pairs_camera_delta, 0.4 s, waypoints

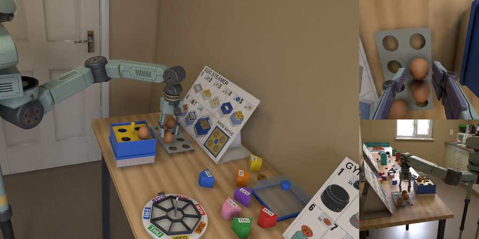R -45 48 1305, -11 88 46, -93 7 -35, 50. Base. Camera 716, 11 -88 -46

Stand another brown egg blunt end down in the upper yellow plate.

position x=-2 y=+17 z=+8 rotation rx=+0.1 ry=-0.1 rz=-0.1
